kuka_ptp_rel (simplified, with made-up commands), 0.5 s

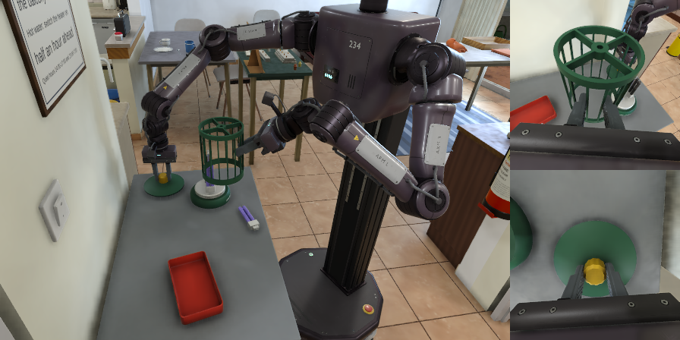R joints 82 39 -124 56 -54 15 -127, 560 -382 41, 0 0 -100, 88 -48 0, 32. L joints 19 25 -27 129 -66 -47 -109, 448 -28 299, 53 -62 -58, -76 -65 0, 25. Torso joints 844. Base. Camera 864 635 746, -48 -68 -55, -83 56 3

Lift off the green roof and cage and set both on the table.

R: PTP_REL {A1 -0.91, A2 -0.86, A3 -0.12, A4 -1.51, A5 0.56, A6 0.52, A7 -0.16}
R: GRIP(22.3)
L: PTP_REL {A1 -25.04, A2 12.91, A3 11.20, A4 0.56, A5 28.61, A6 7.34, A7 -21.22}
L: GRIP(14.0)
SET_torso({t1 1.0})
